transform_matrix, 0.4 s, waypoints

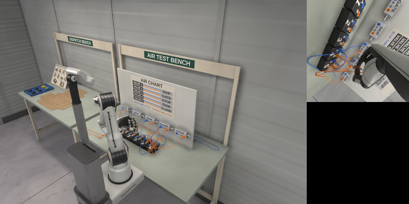R 442 191 1041, 43 -87 -24, 84 48 -25, 0, tips 25 51 154, 26 79 156, 10 64 88, -15 61 79, -31 60 72. Base. Camera -588 -865 2063, 67 58 -46, 64 -77 -2
matrix: -0.329 0.840 0.430 0.442 0.097 0.483 -0.870 0.191 -0.939 -0.245 -0.240 1.041; gripper: 0.000; thumb: 0.025 0.051 0.154; index: 0.026 0.079 0.156; middle: 0.010 0.064 0.088; ring: -0.015 0.061 0.079; little: -0.031 0.060 0.072
base: 0.000 0.000 0.000

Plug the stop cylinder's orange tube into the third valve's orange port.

matrix: -0.166 0.840 0.517 0.477 0.282 0.543 -0.791 0.227 -0.945 0.014 -0.327 1.016; gripper: 0.001; thumb: 0.028 0.072 0.144; index: 0.030 0.060 0.145; ring: -0.015 0.061 0.078; little: -0.031 0.060 0.071
